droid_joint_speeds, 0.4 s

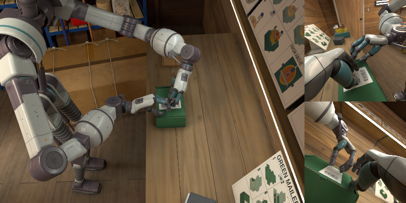R joints 45 54 -79 122 135 64 -80, 614 -144 117, 75 6 -66, 66 6 75, 31, tips 22 29 154, 33 81 155, 9 81 155. L joints 63 20 -58 73 96 -80 -36, 644 -59 112, -41 -8 -91, -10 99 -4, 26, tips 21 -37 153, 34 -79 155, 9 -88 158. Torso joints 560. Base. Camera 694 -1173 1278, -9 68 -73, 100 7 -5

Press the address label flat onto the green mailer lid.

[0.13, 0.20, 0.06, 0.20, 0.33, -0.13, -0.14, 0.44, -0.002, -0.008, -0.005, 0.000, 0.017, 0.000, 0.000, 0.017, 0.001, -0.04, 0.34, 0.07, 0.46, -0.03, 0.14, 0.30, 0.66, 0.000, 0.017, -0.001, 0.000, -0.019, 0.000, 0.000, 0.007, -0.010, 0.003, -0.001, 0.000, 0.000]
